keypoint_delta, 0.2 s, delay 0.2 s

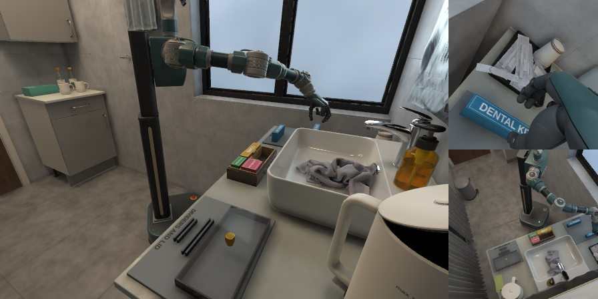R 489 320 1084, 1 100 -1, 88 -1 -48, 43, tips 15 18 125, 24 76 125, 6 76 125, -10 40 66, -21 39 59. Base. Camera 426, 0 42 91, 100 0 0

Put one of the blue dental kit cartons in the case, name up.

R504506499502500500494502505t500500500m500499500r500499499l500500500 B500500500
